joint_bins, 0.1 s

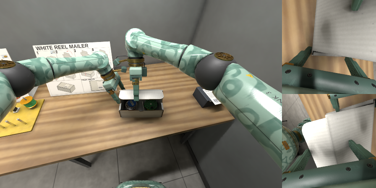R joints 92 -5 -89 47 151 -129 9, 489 20 177, -42 -1 -91, 91 1 -42, 110. L joints 91 23 -108 61 142 -78 -43, 555 113 78, -18 -36 -91, -98 11 15, 97. Torso joints 314. Base. Head 0 50. Camera 152 0 565, 64 0 -76, 0 -100 0

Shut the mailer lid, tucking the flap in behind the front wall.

126 126 128 123 125 128 125 254 128 127 128 126 129 127 127 224 128 128 128 128 128 128
